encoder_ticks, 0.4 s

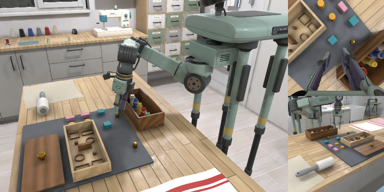R joints 53 109 -70 117 -76 103 109, 648 32 111, 15 -15 -98, -67 -74 1, 32. Torso joints 618. Base. Camera 871 841 585, -35 -82 -45, -92 39 0
2654,3287,1253,3381,1187,3222,3290,32,618,0,0,2048

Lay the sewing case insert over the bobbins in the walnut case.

2546,3250,1206,3227,1153,3199,3054,32,618,0,0,2048
